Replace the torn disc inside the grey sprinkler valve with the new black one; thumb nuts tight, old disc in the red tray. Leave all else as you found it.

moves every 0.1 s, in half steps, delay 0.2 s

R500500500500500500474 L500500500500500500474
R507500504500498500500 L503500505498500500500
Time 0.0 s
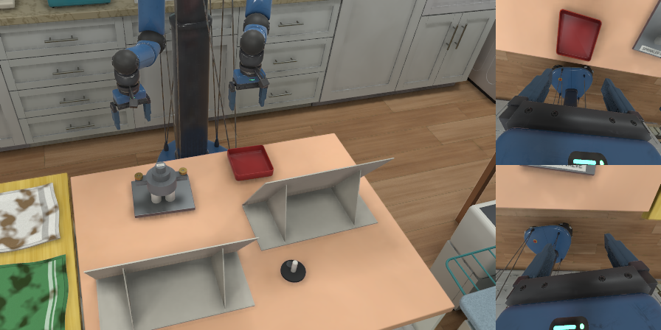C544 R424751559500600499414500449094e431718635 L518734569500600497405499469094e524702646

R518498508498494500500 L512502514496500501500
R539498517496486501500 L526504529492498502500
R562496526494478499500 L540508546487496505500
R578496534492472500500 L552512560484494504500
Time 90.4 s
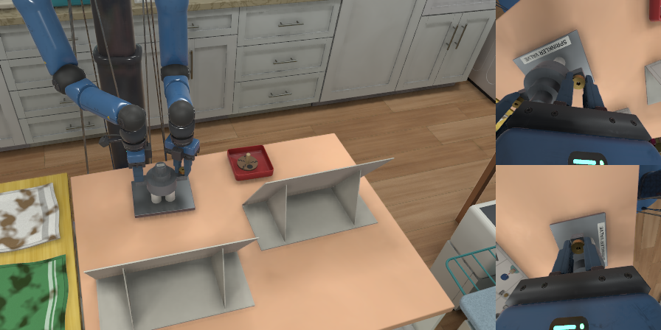C544 R436764510500600500500500600023e378714563 L469764518500600500586500449022e456724594

R502504501500610500500 L500504500500610500500
R502504501500610500500 L500504500500612500500
R502504501500610500500 L500504500500610500500
R502504501500610500500 L500504500500610500500
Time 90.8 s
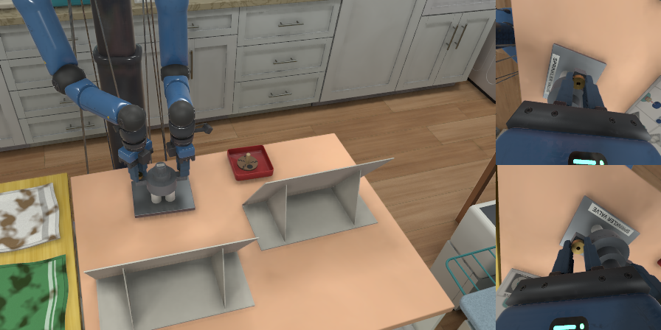C544 R436764510500600500581500559023e377714563 L469764518500600500510500400022e456724594

R502504501500610500500 L500504500500610500500
R502504501500604500511 L499504502500606500513
R500504500500582500500 L499504502500584500500
R500504500500550500500 L499504502500550500500
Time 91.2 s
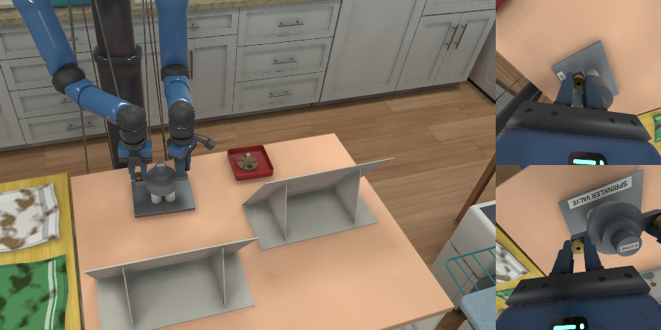C544 R436764510500600500600500490023e377714563 L469764518500600500441500419022e456724594

R502504501500484500500 L499504502500484500500
R502504501500422500500 L499504502500422500500
R502504501500396500500 L500502500500396500500
R500504500500390500500 L501500498500392500500
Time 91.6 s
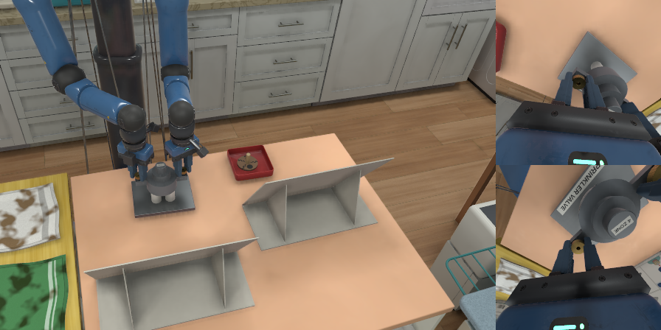C544 R436764510500600500599500489023e377714563 L469765518500600500440500420035e456724595

R500502500500390500500 L501498498500392500500
R500498500500392500500 L500498500500392500500
R499498502500392500500 L500498500500390500500
R499498502500392500500 L499498502500390500500
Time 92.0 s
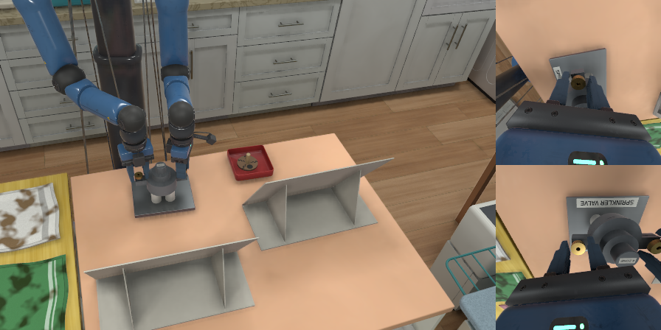C544 R436765510500600500581500558034e377715563 L469765518500600500508500400035e456724595

R500498500500390500500 L499498502500392500500
R500500500500390500500 L500500500500392500500
R500500500500392500500 L501500498500392500500
R500500500500392500500 L500500500500390500500
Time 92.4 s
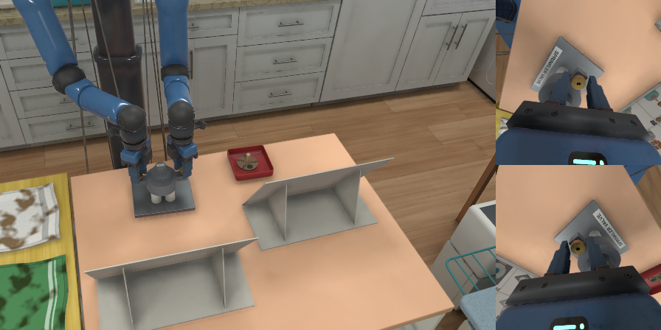C544 R436764510500600500511500599034e377714563 L469765518500600500579500439035e456724595

R500498500500392500500 L500498500500390500500
R500498500500390500500 L500498500500392500500
R500498500498390499500 L500500500500392500500
R500500500498396499466 L499500502500396500465
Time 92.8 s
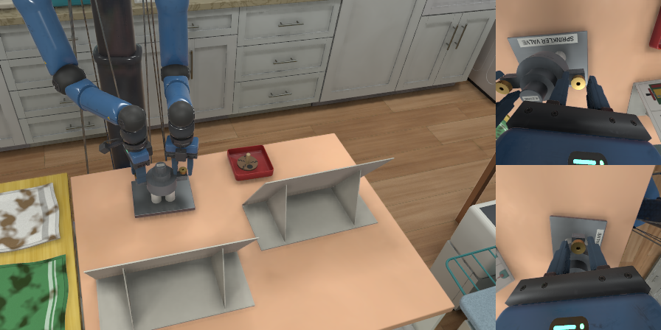C544 R436764510500600500426499567034e378714563 L469764518500600500596500529035e456724594

R500500500500418500500 L499498502500416500500
R500500500500442500500 L500500500500442500500
R500500500500470500500 L500500500500470500500
hold
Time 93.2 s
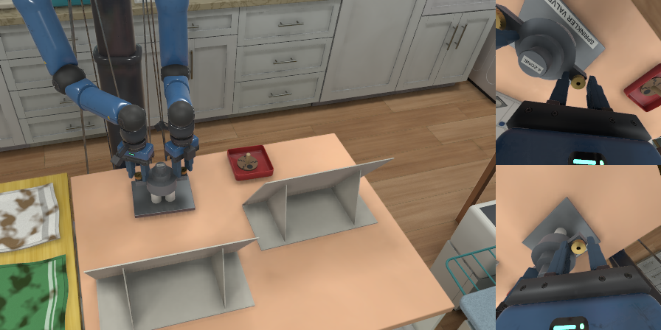C544 R436764510500600500401500515027e377714563 L469764518500600500563500578029e456724594

hold
R500500500500500500500
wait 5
R502502501
hold
hold
R500502500500546500500 L500500500500546500500
R500502500500592500500 L500500500500592500500
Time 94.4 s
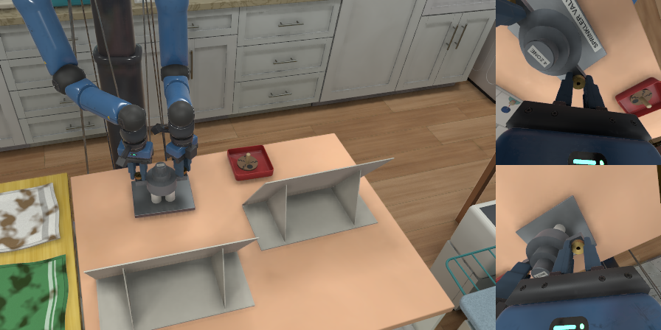C544 R436764510500600500400500506023e377714563 L469764518500600500557500582023e456724594

R502502501500608500500 L500500500500606500500
R502502501500610500500 L500500500500608500500
R502502501500610500500 L500500500500610500500
R502502501500610500500 L500500500500610500500
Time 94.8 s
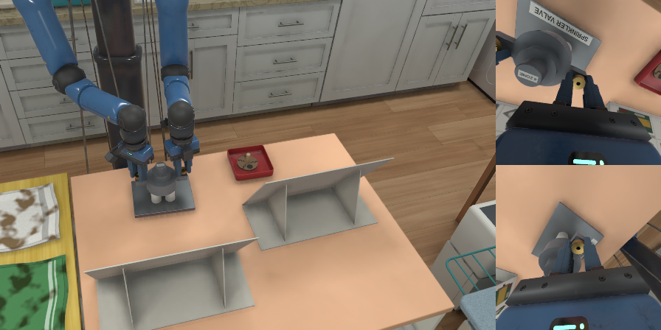C544 R436764510500600500425500566023e377714563 L469764518500600500595500531023e456724595

R502502501500610500500 L500500500500608500500
R502502501500610500500 L500500500500608500500
R502502501500610500500 L500500500500610500500
R502502501500610500500 L500500500500608500500
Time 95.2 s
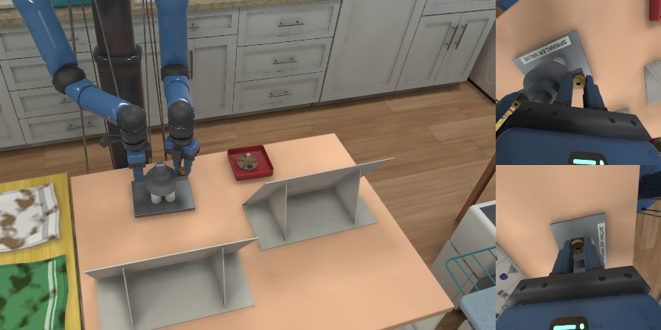C544 R436764510500600500499500600023e378714563 L469764518500600500587499450023e456724595

R502502501500610500500 L500500500500608500500
R502502501500610500500 L500500500500610500500
R502502501500610500500 L500500500500610500500
R502502501500610500500 L500500500500608500500
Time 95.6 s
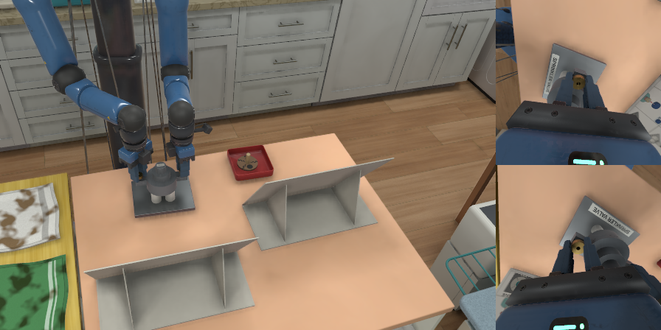C544 R436764510500600500573500568023e377714563 L469764518500600500521500402023e456724595

R502502501500610500500 L500500500500608500500
R502502501500606500512 L500500500500606500512
R502502501500586500500 L500500500500586500500
R502502501500552500500 L500500500500552500500
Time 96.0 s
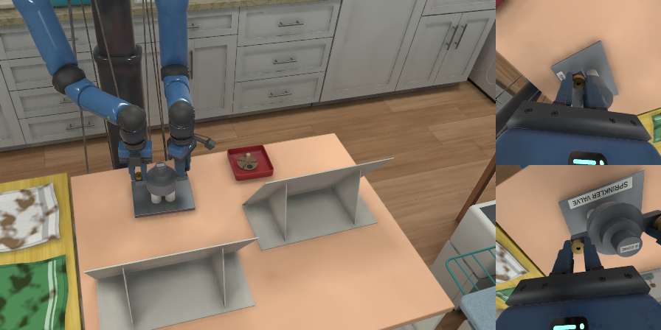C544 R436764510500600500600500491023e377714563 L469765518500600500442500419023e456724595

R502502501500486500500 L500500500500484500500
R502502501500424500500 L500500500500422500500
R500500500500396500500 L500500500500396500500
R500498500500392500500 L500500500500392500500
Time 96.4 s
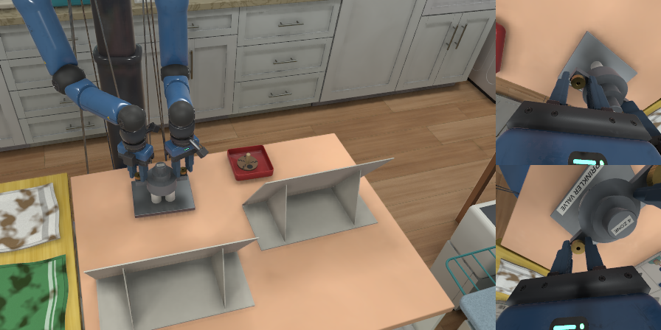C544 R436765510500600500598500478035e377714563 L469765518500600500431500427035e456724595

R499500502500392500500 L499498502500392500500
R499500502500390500500 L499498502500390500500
R498500499500390500500 L500500500500390500500
R500498500500392500500 L500500500500392500500
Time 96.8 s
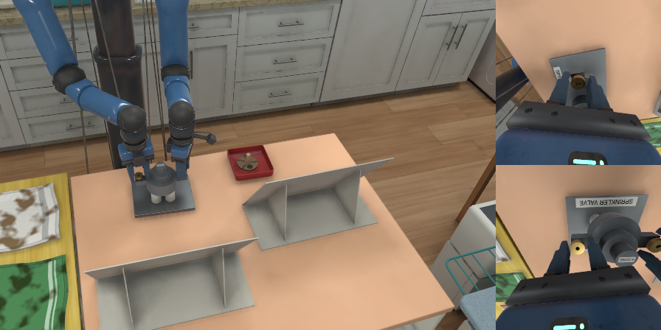C544 R436765510500600500582500557035e377714563 L469765518500600500507500400035e456724595

R500498500500392500500 L500500500500392500500
R500500500500392500500 L500500500500392500500
R500500500500392500500 L500498500500392500500
R500500500500390500500 L500498500500390500500
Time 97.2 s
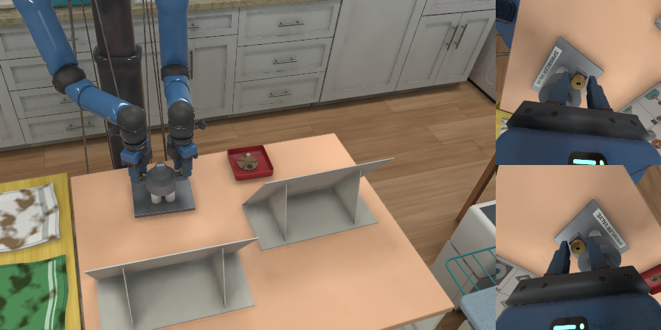C544 R436765510500600500512500599035e377714563 L469765518500600500579499439035e456724595

R500500500500390500500 L500500500500390500500
R500500500500392500500 L500500500500392500500
R500498500500392500500 L500500500500392500500
R500498500500396500465 L500500500500396500465
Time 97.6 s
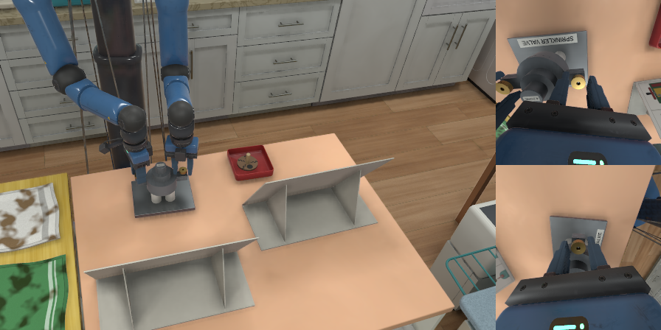C544 R436765510500600500434500575035e378714563 L469765518501600500598499518035e456724594

R500500500500416500500 L499500502500416500500
R499500502500440500500 L499500502500440500500
R499500502498468499500 L500498500500468500500
hold
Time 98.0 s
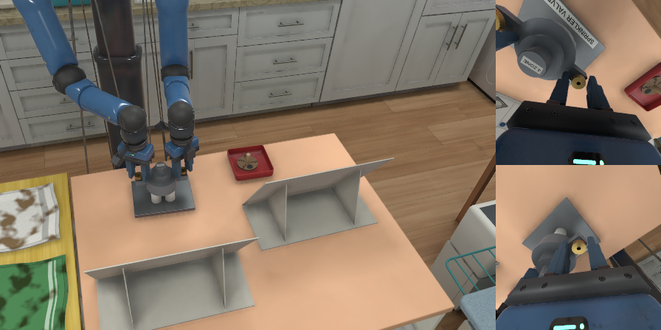C544 R436765510499600500401499515025e378714563 L469765518501600501564499577035e456724594

hold
R502500501501500498500
hold
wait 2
R502500501501546498500 L500500500497546501500
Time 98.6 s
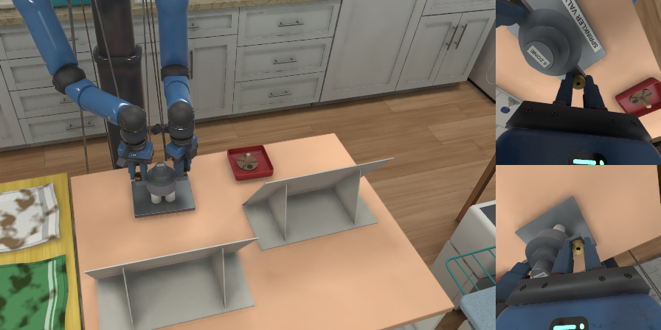C544 R436765510499600500400499506023e378714563 L469765518500600501557499582023e456724594

R502500501501594498500 L500500500499592502500
R502500501501608498500 L500500500500608500500
R502500501498608499500 L500500500500608500500
R502500501498608499500 L500500500499608502500
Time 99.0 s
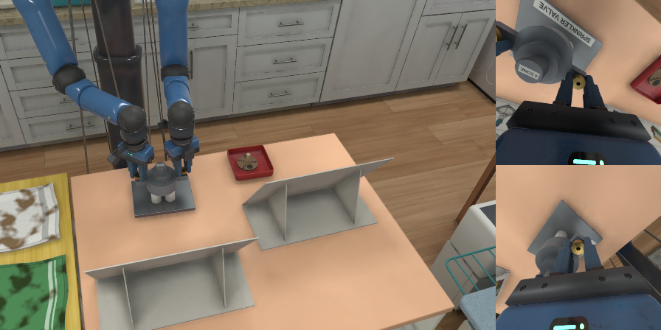C544 R436765510499600500419499558023e378714563 L469765518501600500592499540023e456724595

R502500501499608497500 L500500500499608502500
R502500501499610497500 L500500500500610500500
R502500501498610499500 L500500500500610500500
R502500501498608499500 L500500500500608500500
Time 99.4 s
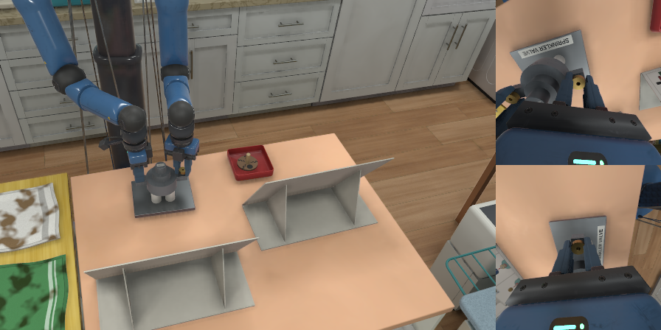C544 R436765510499600501499499600023e378714563 L469765518501600500586499449023e456724595

R502500501498608499500 L500500500500608500500
R502500501498610499500 L500500500500610500500
R502500501498608499500 L500500500500610500500
R502500501498608499500 L500500500500608500500
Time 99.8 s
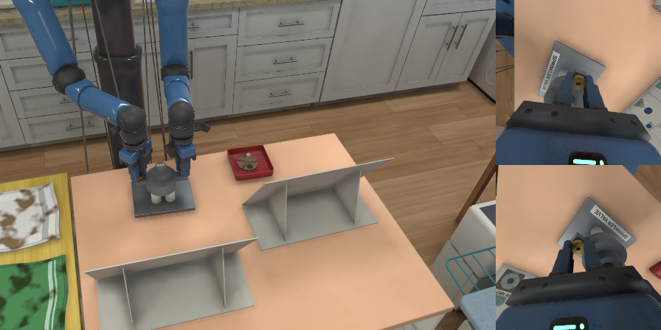C544 R436765510500600501574500568023e377714563 L469765518500600499520499402023e456724595

R502500501500610500500 L500500500500608500500
R502500501500608500500 L500500500500608500500
R502500501500604500512 L500500500500604500512
R502500501500586500500 L499500502500586500500
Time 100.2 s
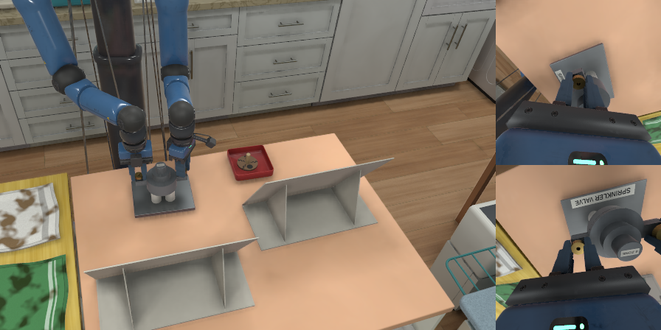C544 R436765510500600500600500501023e377715563 L469765518500600500450499413023e456724595

R502500501499552502500 L499500502500554500500
R502500501500484500500 L499500502500486500500
R500500500500422500500 L500498500500422500500
R497498501500396500500 L500498500500396500500
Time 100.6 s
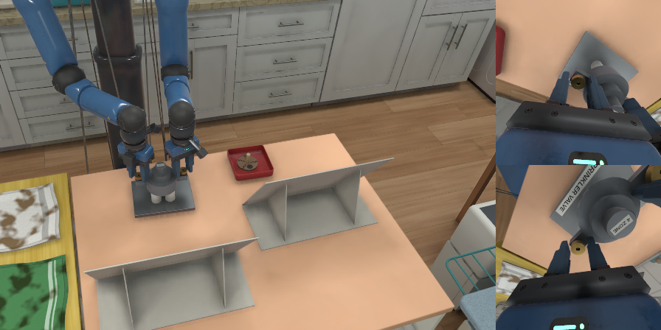C544 R436765510500600500595500470035e377714563 L469765518500600500425499434035e456724595

R497498501500392500500 L500500500500390500500
R498500499500392500500 L500500500500390500500
R500500500500392500500 L500500500502392501500
R500500500500392500500 L500498500502392501500
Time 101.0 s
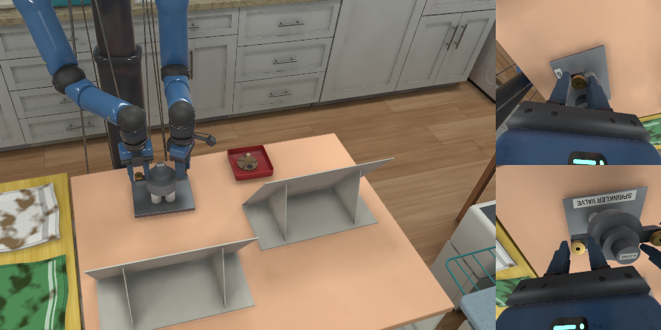C544 R436765510500600500587500548035e377715563 L469765518500600499497499400035e456724595

R500500500500390500500 L500498500500392500500
R500498500500390500500 L500500500500392500500
R500498500500392500500 L500500500500390500500
R500500500498392499500 L500500500500390500500
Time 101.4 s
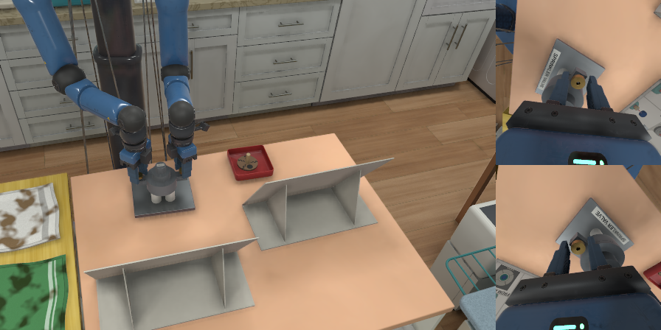C544 R436765510500600501522499597035e377714563 L469765518500600500572500431035e456724595

R500500500498392499500 L499500502500392500500
R500500500500392500500 L499500502500392500500
R500500500500390500500 L500498500500392500500
R500500500500390500500 L500498500500390500500
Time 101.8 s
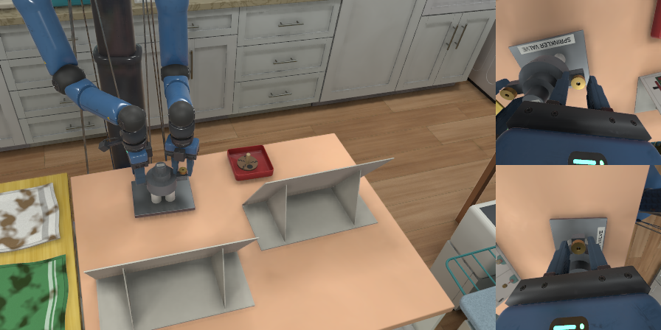C544 R436765510500600500443500582035e377714563 L469765518500600500600500507035e456724595

R499498502500396500465 L500500500500394500465
R499498502500416500500 L500500500500416500500
R500500500500440500500 L500500500500440500500
R500500500500468500500 L500500500500468500500
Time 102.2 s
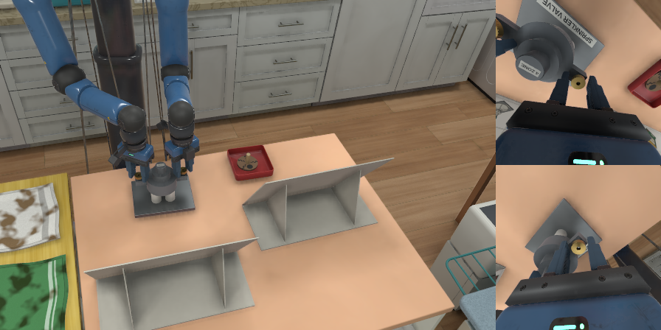C544 R436765510500600500402500520035e377714563 L469765518500600500567500574035e456724595

hold
hold
hold
hold
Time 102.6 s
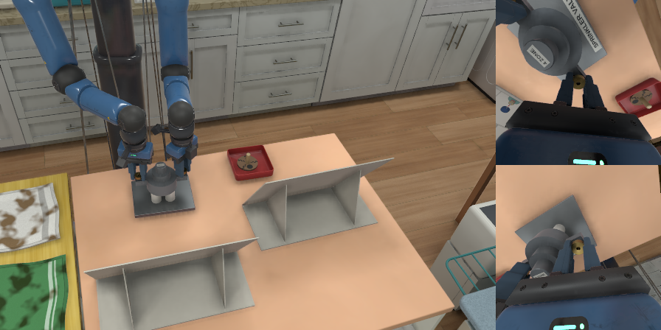C544 R436765510500600500400500506022e377714563 L469765518500600500556500583022e456724595

R500500500498546499500 L500500500500546500500
R500500500498592499500 L500500500500594500500
R500500500500608500500 L500500500500608500500
R500500500500610500500 L500500500500608500500
R500500500500608500500 L500500500500608500500
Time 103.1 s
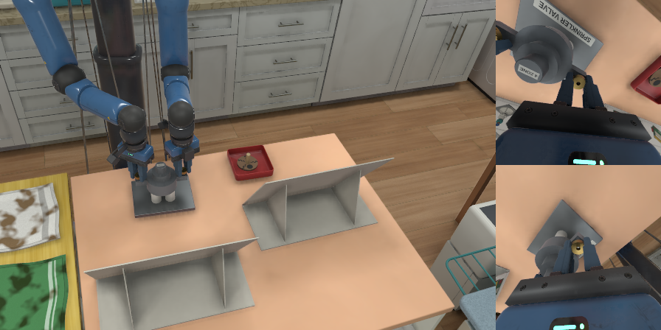C544 R436765510500600500419500558022e377714563 L469765518500600500592500540022e456724595

R500500500500608500500 L500500500500608500500
R500500500500610500500 L500500500500608500500
R500500500500608500500 L500500500500610500500
R500500500500608500500 L500500500500610500500
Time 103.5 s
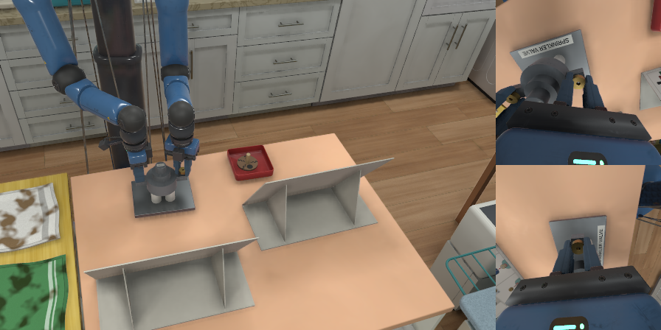C544 R436765510500600500489500599022e377714563 L469765518500600500591500459022e456724595

R500500500500610500500 L500500500500608500500
R500500500500610500500 L500500500500608500500
R500500500500608500500 L500500500500610500500
R499500502500608500500 L500500500500610500500
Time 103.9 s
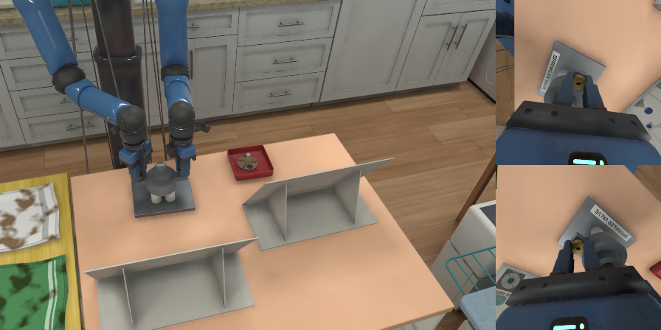C544 R436765510500600500566500575022e377715563 L469765518500600500531500405022e456724595

R501500503500608500500 L500500500500608500500
R501500503500608500500 L500500500500608500500
R501500503500606500513 L500500500500606500513
R502500501500586500500 L500500500500586500500
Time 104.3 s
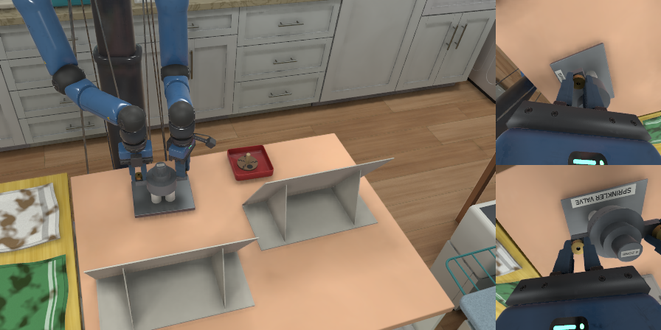C544 R436765510500600500600500491022e377715563 L469765518500600500441500419022e456724595

R502500501500552500500 L500500500500552500500
R502500501500484500500 L500500500500484500500
R500498500500422500500 L500498500500422500500
R500498500500396500500 L500498500500396500500
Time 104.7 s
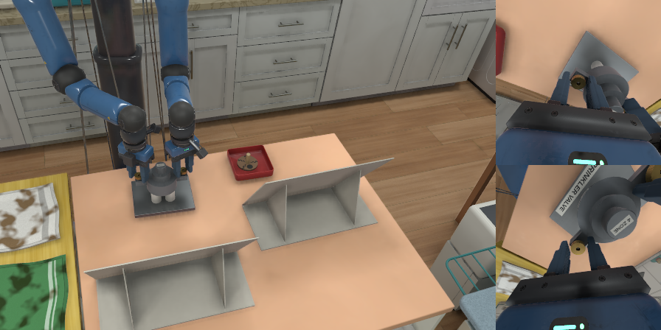C544 R436765510500600500595500469035e377714563 L469765518500600500425500434035e456724595

R497500501500392500500 L499500502500392500500
R499500502500390500500 L499500502500390500500
R500500500500390500500 L500500500500390500500
R500500500500392500500 L500500500500392500500
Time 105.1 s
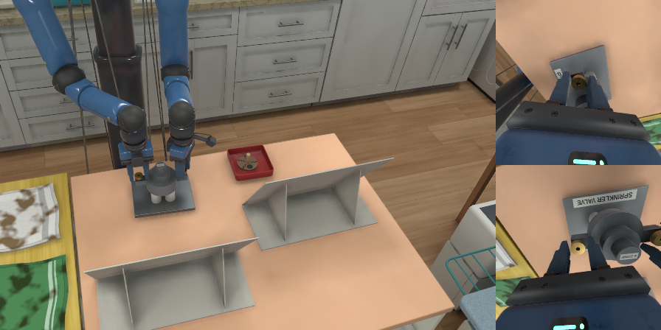C544 R436765510500600500587500549035e377715564 L469765518500600500497500400035e456724595

R500498500500392500500 L500498500500392500500
R500498500500392500500 L500498500500392500500
R500500500500392500500 L500500500500390500500
R500500500499390502500 L500500500500390500500
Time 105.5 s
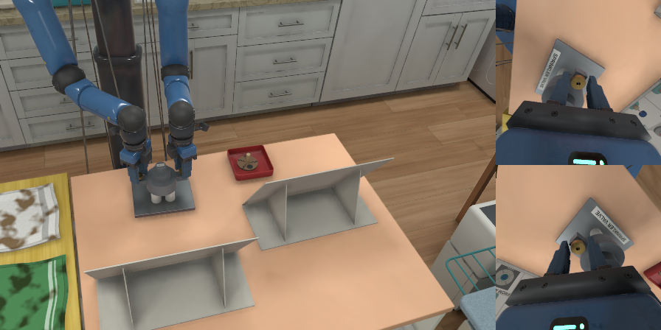C544 R436765510500600500523500597035e377715563 L469765518500600499572500431035e456724595

R500500500499390502500 L500500500500392500500
R500500500500392500500 L500500500500392500500
R500498500500392500500 L500500500500392500500
R500498500500392500500 L499498502500392500500
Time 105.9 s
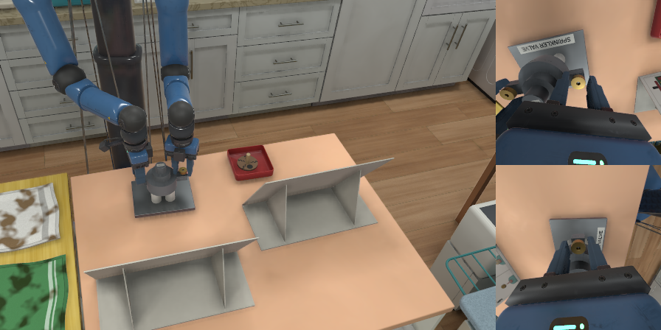C544 R436765510500600500443500582035e378714563 L469765518501600500600499507035e456724595

R500500500500394500465 L499498502499394502465
R499500502500414500500 L500500500499414502500
R499500502500440500500 L500500500500440500500
R500500500500470500500 L500500500500470500500
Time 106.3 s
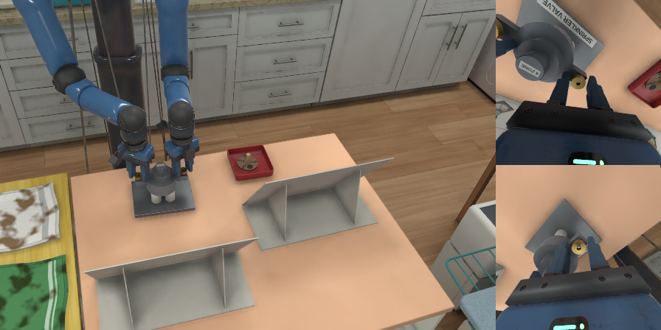C544 R436765510500600500402500520035e377714563 L469765518500600500567500574035e456724595

R500500500500490500500 L500500500500490500500
hold
hold
hold
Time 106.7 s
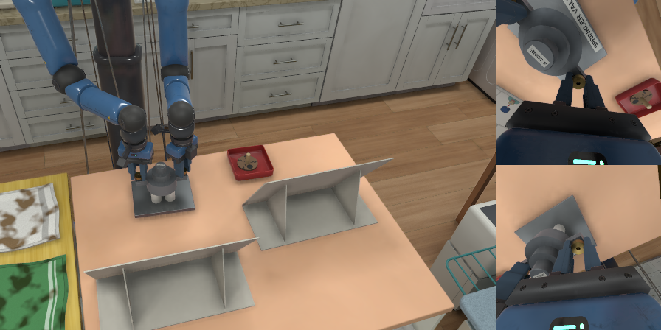C544 R436765510499600500400499506023e377714563 L469765518500600500556500583023e456724595

hold
R500500500501548498500 L500500500500548500500
R500500500500594500500 L500500500500594500500
R500500500500608500500 L500500500500608500500
R500500500500608500500 L500500500500608500500
R500500500498608499500 L500500500500608500500
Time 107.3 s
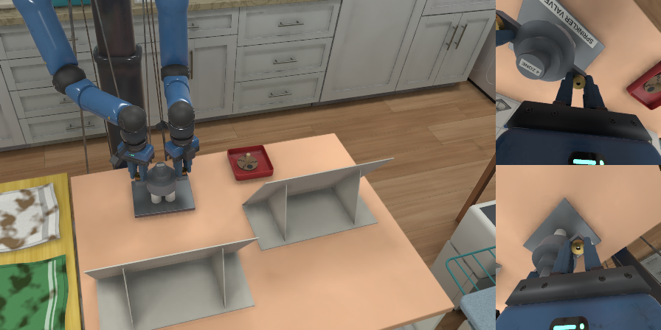C544 R436765510499600500413499549023e378714563 L469765518500600500587500550023e456724595

R500500500498608499500 L500500500500608500500
R500500500500608500500 L500500500500608500500
R500500500500610500500 L500500500500610500500
R500500500498610499500 L500500500500610500500
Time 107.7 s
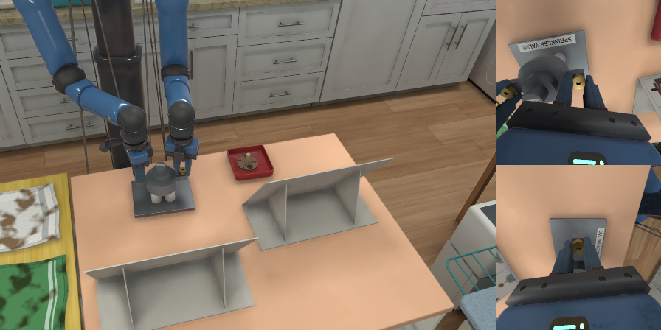C544 R436765510500600500488499599023e378714563 L469765518500600500591500459023e456724595

R500500500498608499500 L500500500500608500500
R500500500500608500500 L500500500500608500500
R499500502500610500500 L500500500500610500500
R499500502500610500500 L500500500500610500500
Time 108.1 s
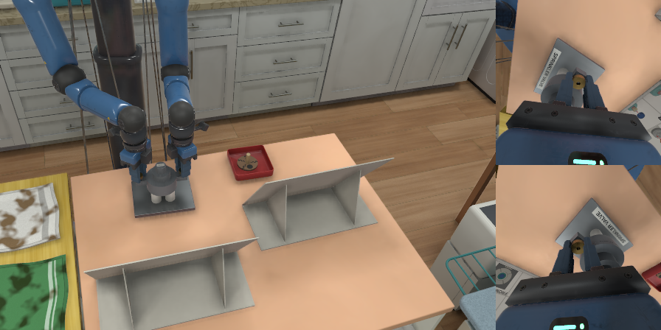C544 R436765510500600501558500582023e377714563 L469765518500600500541500409023e456724595

R499500502500608500500 L500500500500608500500
R501500503500608500500 L500500500500608500500
R501500503500604500512 L500500500500604500512
R501500503500584500500 L500500500500584500500
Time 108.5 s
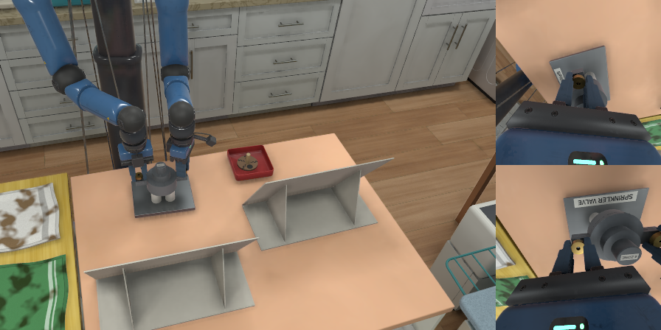C544 R436765510500600500599500512023e377715563 L469765518500600500459500409023e456724595

R501500503500552500500 L500500500500552500500
R501500503500486500500 L500500500500486500500
R501500503500422500500 L499500502500424500500
R500498500500396500500 L499498502500396500500
